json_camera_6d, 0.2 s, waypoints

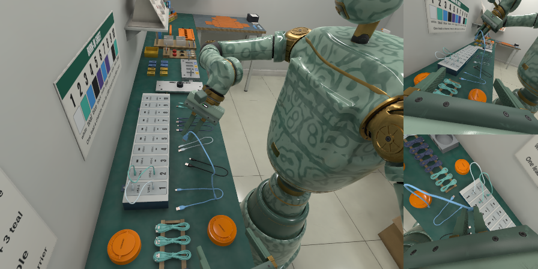R -41 -2 669, -51 79 33, -84 -54 -1, 14. L 53 238 479, -38 -48 79, 93 -18 33, 110. Base. Camera 717, 9 -74 -66
{"right": {"position": [-0.041, -0.002, 0.669], "rotation": [-0.170, 0.282, -0.944, -0.841, -0.542, -0.011], "gripper": 0.014}, "left": {"position": [0.053, 0.238, 0.479], "rotation": [0.017, -0.861, -0.508, 0.926, -0.177, 0.332], "gripper": 0.110}, "base": [0.000, 0.000, 0.000]}

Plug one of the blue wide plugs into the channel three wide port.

{"right": {"position": [-0.039, -0.018, 0.676], "rotation": [-0.464, 0.128, -0.876, -0.721, -0.629, 0.290], "gripper": 0.000}, "left": {"position": [0.054, 0.238, 0.479], "rotation": [0.018, -0.861, -0.508, 0.926, -0.177, 0.333], "gripper": 0.110}, "base": [0.000, 0.000, 0.000]}
